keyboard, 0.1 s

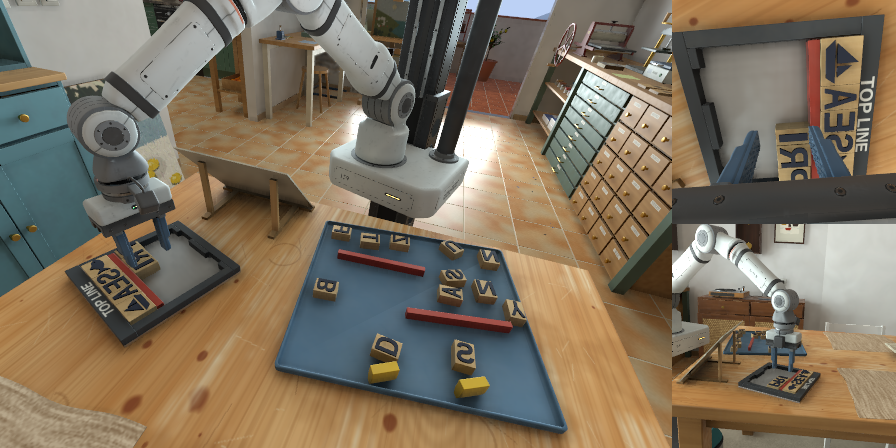R -304 399 427, 0 100 -1, -61 -1 -79, 50. Base. Camera 460, 5 59 80, 100 -8 0

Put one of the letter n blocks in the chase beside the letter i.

> d23 r2 s1 q1
